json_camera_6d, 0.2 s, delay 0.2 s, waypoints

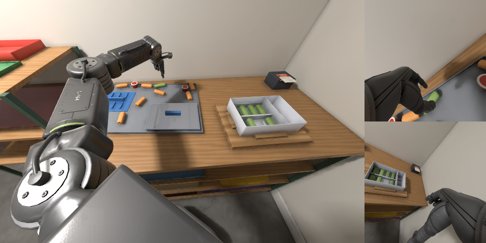R 453 24 89, 0 66 75, 54 -63 56, 81, tips 13 -10 103, 18 89 104, 3 90 105, -11 90 102, -24 88 86. L -115 -286 733, 9 66 74, 7 74 -67, 19, tips 12 -17 104, 13 -61 105, 6 -37 62, -8 -34 56, -18 -33 50. Base. Head 33 48. Camera 472, 0 -66 -75
{"right": {"position": [0.453, 0.024, 0.089], "rotation": [-0.840, -0.406, 0.359, 0.542, -0.628, 0.558], "gripper": 0.081, "thumb": [0.013, -0.010, 0.103], "index": [0.018, 0.089, 0.104], "middle": [0.003, 0.090, 0.105], "ring": [-0.011, 0.090, 0.102], "little": [-0.024, 0.088, 0.086]}, "left": {"position": [-0.115, -0.286, 0.733], "rotation": [0.993, -0.114, -0.022, 0.071, 0.741, -0.668], "gripper": 0.019, "thumb": [0.012, -0.017, 0.104], "index": [0.013, -0.061, 0.105], "middle": [0.006, -0.037, 0.062], "ring": [-0.008, -0.034, 0.056], "little": [-0.018, -0.033, 0.050]}, "base": [0.000, 0.000, 0.000], "head": [0.573, 0.844]}

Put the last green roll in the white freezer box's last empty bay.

{"right": {"position": [0.454, 0.024, 0.089], "rotation": [-0.840, -0.406, 0.359, 0.542, -0.629, 0.558], "gripper": 0.081, "thumb": [0.013, -0.010, 0.103], "index": [0.018, 0.089, 0.104], "middle": [0.003, 0.090, 0.105], "ring": [-0.011, 0.090, 0.102], "little": [-0.024, 0.088, 0.086]}, "left": {"position": [-0.151, -0.269, 0.782], "rotation": [0.943, -0.319, 0.093, 0.304, 0.714, -0.630], "gripper": 0.020, "thumb": [0.012, -0.017, 0.105], "index": [0.013, -0.061, 0.105], "middle": [0.006, -0.037, 0.061], "ring": [-0.008, -0.033, 0.055], "little": [-0.017, -0.033, 0.049]}, "base": [0.000, 0.000, -0.001], "head": [0.566, 0.841]}
